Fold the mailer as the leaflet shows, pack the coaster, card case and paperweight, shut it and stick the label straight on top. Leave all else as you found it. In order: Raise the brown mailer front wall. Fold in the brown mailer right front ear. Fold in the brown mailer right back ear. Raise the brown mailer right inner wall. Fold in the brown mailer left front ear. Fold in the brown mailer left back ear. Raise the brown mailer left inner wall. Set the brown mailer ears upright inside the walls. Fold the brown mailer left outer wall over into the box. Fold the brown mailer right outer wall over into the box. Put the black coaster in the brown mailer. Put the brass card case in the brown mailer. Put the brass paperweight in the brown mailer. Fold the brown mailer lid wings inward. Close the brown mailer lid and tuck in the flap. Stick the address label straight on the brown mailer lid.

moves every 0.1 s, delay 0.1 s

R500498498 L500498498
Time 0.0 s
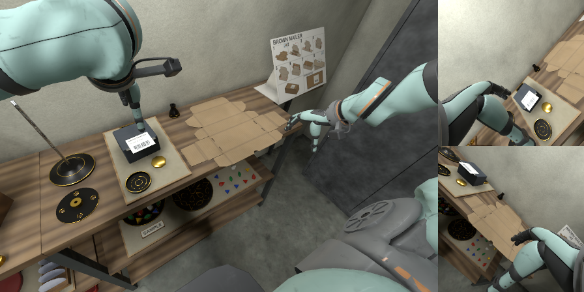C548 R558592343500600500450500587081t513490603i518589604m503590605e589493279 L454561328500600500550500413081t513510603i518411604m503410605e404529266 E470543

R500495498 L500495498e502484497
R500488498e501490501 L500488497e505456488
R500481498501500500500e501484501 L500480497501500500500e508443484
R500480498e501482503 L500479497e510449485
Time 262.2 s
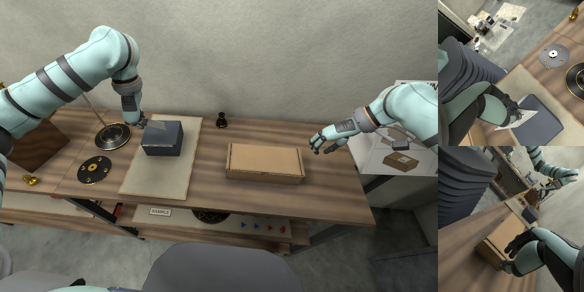C554 R568610326500600500401500511014t512526604i518552605m504553605e620571259 L439598346501587549501451587000t513469605i521462604m505459605e389562299 E506550

R500498500 L531496486
L545494481501502500500
R500499500 L549493480
R500499500 L549494480501502500500
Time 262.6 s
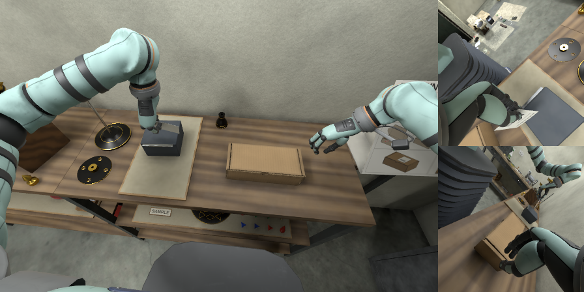C554 R568610326500600500401500511014t512526604i518552605m504553605e620571259 L453596340501587550503450587000t514469605i521462604m505459605e394561303 E506550

L549495481501502499500t506481492i495509495e533502518
R500498500 L548497482502502499500e536505517
L548499484503502499500e538504515
R499498500 L548501486505502499500e540505513
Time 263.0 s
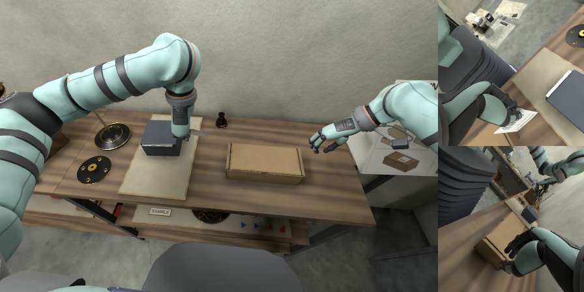C554 R568610327500600500401500511014t512526604i518552605m504553605e619571260 L475595332502585552506448585000t514468604i520460605m505459605e408560311 E506550

R499499500 L547503488506501499500e541506510
R499499500 L547505490507501499500e542509507
R499498500 L546506491508502498500
R499498500 L546508492509502498500
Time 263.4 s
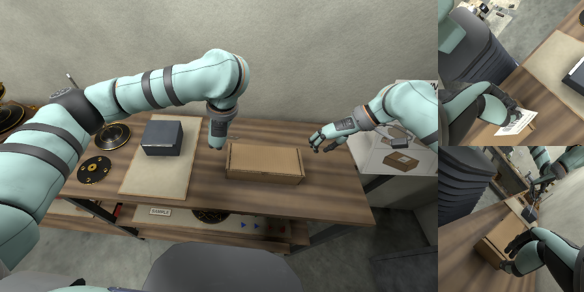C554 R568610327500600500401500511014t512526604i518552605m504553605e619571260 L496597328504580560507440580000t514467604i519460605m505459605e426562315 E506550

R499498500 L546508493509502498500
L545508493509502498500e544512494
R499499500 L544508494509501499500e543513491
L540509497508501499500
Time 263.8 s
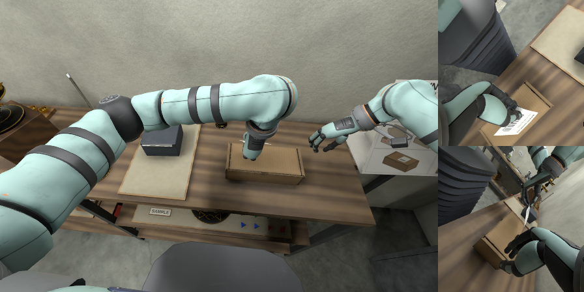C554 R568610327500600500401500511014t512526604i518552605m504553605e618571260 L517601325507572569508430571000t514467604i519460605m505459605e446566315 E506550

R499498500 L531511502505501499500
L519509504503501499500
R498498500 L506503503
L499499501
